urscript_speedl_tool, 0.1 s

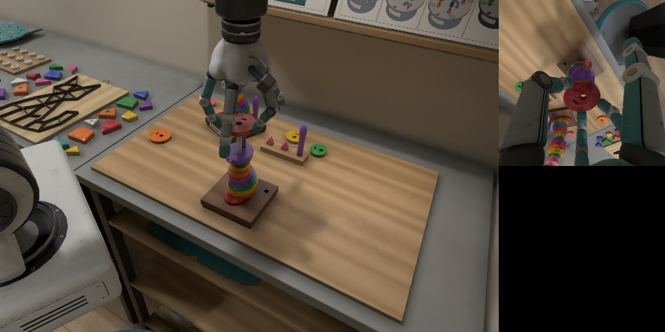R -8 345 535, 0 100 -1, -85 0 52, 54, tips 0 -35 146, 94 -31 144, 21 28 147, -20 28 146, -99 -33 140. Base. Camera 570, 2 65 76, 100 -3 0

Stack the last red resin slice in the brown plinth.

speedl(in_tool([-0.002, -0.007, 0.029, 0.00, 0.00, 0.00]), a=5)
rq_move(192)
set_thumb([0.000, 0.000, 0.000])
set_index([0.000, 0.000, 0.000])
set_middle([0.000, 0.000, 0.000])
set_ring([0.000, 0.000, 0.000])
set_little([0.000, 0.000, 0.000])
set_base([0.000, 0.000, 0.00])
